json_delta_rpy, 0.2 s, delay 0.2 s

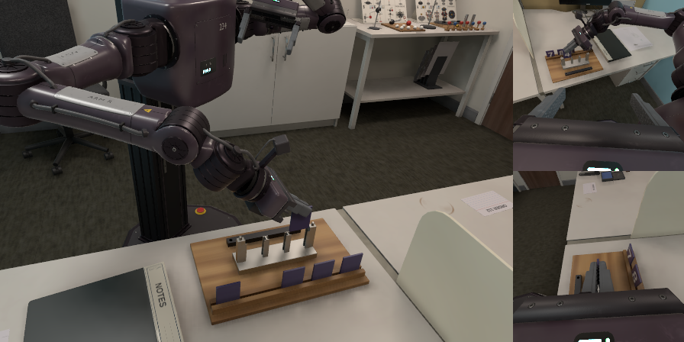R 544 -287 131, 52 61 -60, 75 -66 -1, 3. L 299 -23 354, 19 -77 -61, -93 -34 13, 110. Base. Camera 722 -832 575, -39 74 -54, 87 49 6

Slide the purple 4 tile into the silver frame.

{"right": {"position": {"x": 0.1, "y": 0.1, "z": -16.7}, "grip": 0.00}}
